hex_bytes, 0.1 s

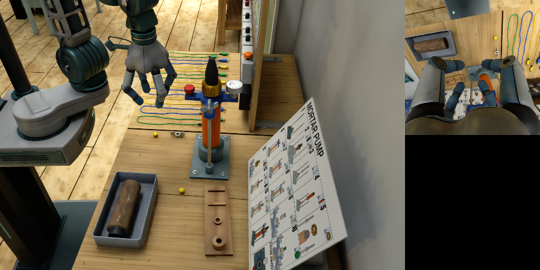R -142 524 748, 0 100 0, 86 0 51, 50, tips 0 -36 157, 40 0 157, 0 32 158, -40 0 157. Base. Camera 794, -1 67 74, 100 1 0

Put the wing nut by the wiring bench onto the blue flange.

89A84A8A28138067CECB180081F7FE7D38007FF8008157FF82E8007FF800800800
